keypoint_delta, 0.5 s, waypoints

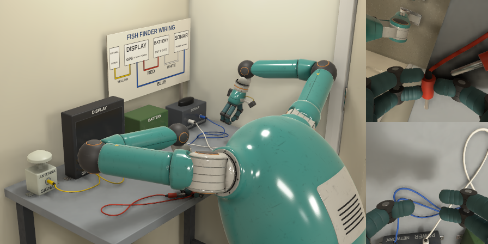R 198 784 2090, -25 97 6, -58 -10 -81, 27, tips 0 -23 129, 12 22 130, -12 22 130. L 49 868 1623, 25 96 11, -88 18 43, 10, tips 0 15 128, 12 -12 130, -12 -12 130. Base. Camera 869, 0 35 94, 100 -1 0

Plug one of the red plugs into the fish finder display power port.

R500500500502501504497500496t500499500i500500500m500500500 L500481500510499494492502503t500496499i500505498m500504499 B500500500
